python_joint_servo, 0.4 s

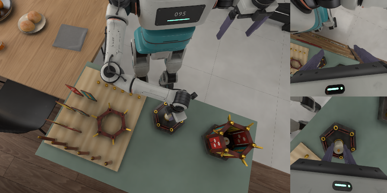R joints 75 17 -78 81 -106 94 -41, 500 -55 895, 0 0 -100, 97 22 0, 36. L joints 125 61 -73 129 136 -112 81, 242 236 1183, 0 0 -100, 0 100 0, 128. Torso joints 389. Base. Camera 674 -260 1772, -32 10 -94, 16 99 5
right.servo_j([1.301, 0.290, -1.370, 1.411, -1.846, 1.646, -0.710])
right.gripper.move(0.036)
left.servo_j([2.174, 1.061, -1.268, 2.256, 2.379, -1.961, 1.412])
left.gripper.move(0.128)
torso.move(0.389)
base.move(0.000, 0.000, 0.000)

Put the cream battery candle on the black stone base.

right.servo_j([1.285, 0.287, -1.380, 1.403, -1.858, 1.627, -0.714])
right.gripper.move(0.026)
